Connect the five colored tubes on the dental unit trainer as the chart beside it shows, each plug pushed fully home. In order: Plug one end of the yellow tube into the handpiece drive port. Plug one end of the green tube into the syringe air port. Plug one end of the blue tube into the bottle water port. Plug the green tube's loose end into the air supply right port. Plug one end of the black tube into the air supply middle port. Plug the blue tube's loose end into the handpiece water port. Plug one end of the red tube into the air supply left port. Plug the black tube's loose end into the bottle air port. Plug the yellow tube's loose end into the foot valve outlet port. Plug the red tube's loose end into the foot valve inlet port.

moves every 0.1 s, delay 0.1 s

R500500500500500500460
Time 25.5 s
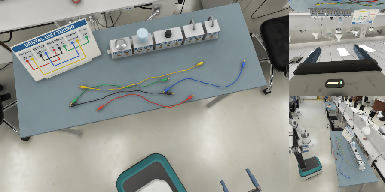C577 R591757222459507591409506459110e565676173

R500500501500500500460
R500501503500500500460
hold
R499501502
hold
R500500500500500500460
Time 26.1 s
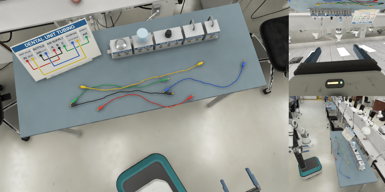C577 R591758223459507591409506459100e565676173

R500500500500500500460
R500500500500500500460
R500500500500500500460
R500500500500500500462
hold
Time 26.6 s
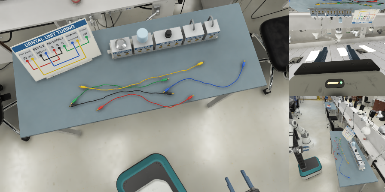C577 R591758223459507591409506459055e565676173

hold
hold
hold
B500500495
B500500483
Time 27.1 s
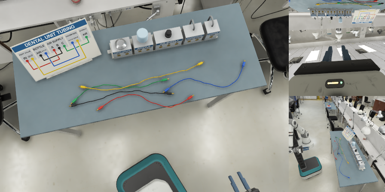C577 R591758223459507591409506459030e565676173

B500500464
B500500443
R501500499 B500501425
B500502412
R501500499 B500503405
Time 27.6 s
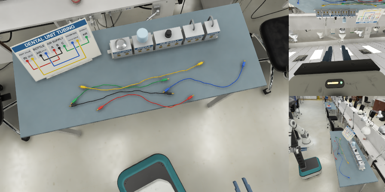C577 R598758214470507595405506470030e567676166

B500504404
B501506407
R500500501 B500508420
B500510438
B501511458
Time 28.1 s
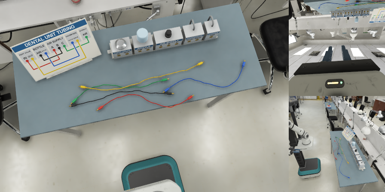C577 R610758195492507599401506491030e569676155

R500500501 B505512475
R500500502 B513513486
B524513489
R499500504 B535512486
B544511482
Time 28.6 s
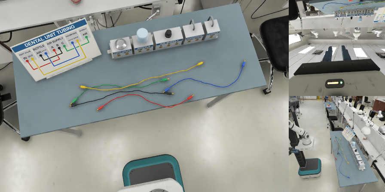C577 R609758199494506600400506494030e567676163

B551510481
B556509480
B559508480
R500500500 B559507480
B558507480
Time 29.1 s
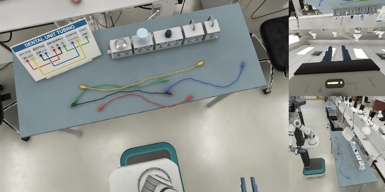C577 R604758226494507600400506494030e561676191

B554506480
B548505480
B540505480
B530504480
B519504480
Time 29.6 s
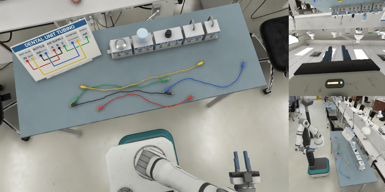C577 R599758250494507600400506494030e557676213

hold
hold
hold
R500500501
hold
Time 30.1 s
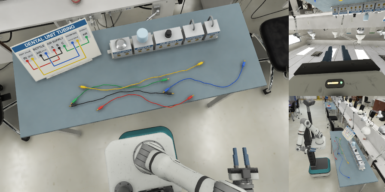C577 R599758251497506600400506496030e556676214

hold
hold
B500500500
R500501502
R501504505498499499500
R503509509496498499500
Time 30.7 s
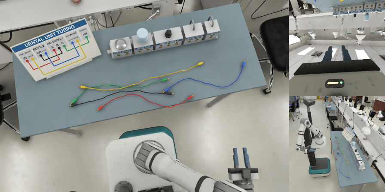C577 R599758251497507600400506497030e556676214

R505514514494498498500
R506519519492497497500
R506523523491496496500
R506528526489495495500
R507532530487494494500
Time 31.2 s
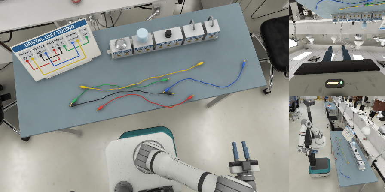C577 R602767260492519598401510490030e561678220

R507535533485493492500
R506538536484492491500
R505541538483492489500
R505543539482490488500
R504543540482489486500
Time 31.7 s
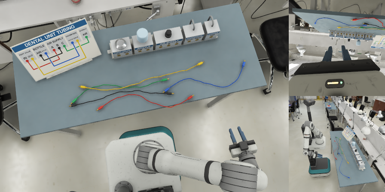C577 R605786278485546587406521473030e567681234

R503544541481488484500
R502543541481487483500
R502542541481485481500
R502540542481484480500
R501537543482484478500
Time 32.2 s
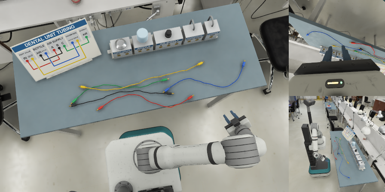C577 R606809299485576563425532443030e570685256

R500532543483483477500
R498528543483483477500
R498524544484482476500
R496519546486482475500
R494514546487482475500
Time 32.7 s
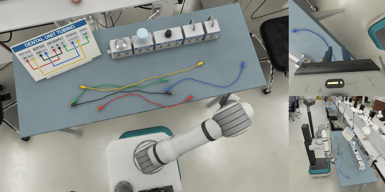C577 R606824322505593536461535415030e564689280

R492508546488482475500
R490504547489483475500
R487500547491483476500
R484496546492484477500
R482493544493485478500
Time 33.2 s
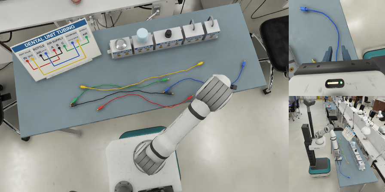C577 R600827346537590525504525403030e550693301

R480490541495486478500
R478489538496487480500
R478488535497488482500
R478488532497489484500
R479489527498491485500
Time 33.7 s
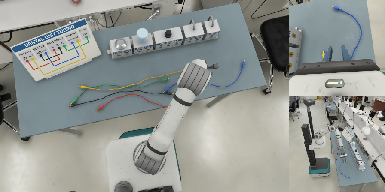C577 R589822365560574529533510406030e535696312

R480490523499492487500
R482491519500494490500
R485492515500495492500
R489494510500497494500
R494496505499498496500
